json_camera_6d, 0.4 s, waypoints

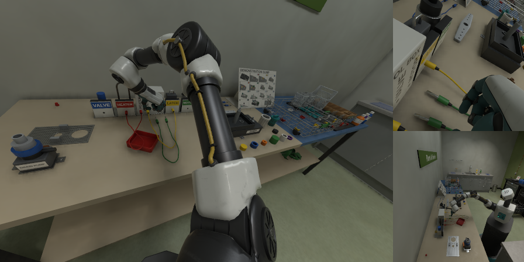R -211 -101 656, -24 66 72, 92 -8 38, 12, tips 17 28 106, 17 67 108, 6 44 74, -10 40 66, -21 39 59. Base. Head -67 34. Camera 448, 17 -77 -61
{"arm": {"position": [-0.211, -0.101, 0.656], "rotation": [-0.305, -0.749, 0.588, 0.923, -0.080, 0.377], "gripper": 0.012, "thumb": [0.017, 0.028, 0.106], "index": [0.017, 0.067, 0.108], "middle": [0.006, 0.044, 0.074], "ring": [-0.010, 0.040, 0.066], "little": [-0.021, 0.039, 0.059]}, "base": [0.000, 0.000, 0.000], "head": [-1.171, 0.593]}

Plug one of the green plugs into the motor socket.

{"arm": {"position": [-0.210, -0.101, 0.656], "rotation": [-0.306, -0.749, 0.588, 0.923, -0.081, 0.377], "gripper": 0.012, "thumb": [0.017, 0.028, 0.106], "index": [0.017, 0.067, 0.107], "middle": [0.006, 0.044, 0.075], "ring": [-0.010, 0.040, 0.066], "little": [-0.021, 0.039, 0.059]}, "base": [-0.062, -0.048, 0.085], "head": [-1.171, 0.593]}
